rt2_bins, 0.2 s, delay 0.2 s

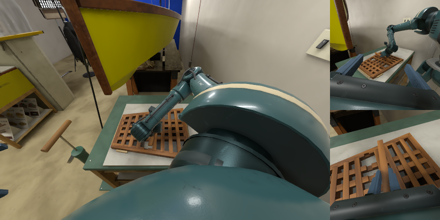R 361 -353 91, 30 -70 -65, -88 -47 10, 19. L 446 97 294, -25 -97 -7, -94 26 -21, 110. Base. Head -53 43. Camera 79 -66 572, 44 -58 -69, -80 -60 0

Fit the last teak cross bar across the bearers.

0 134 131 119 128 128 133 255 128 128 128 128 128 128 0 128 128 128 128 128
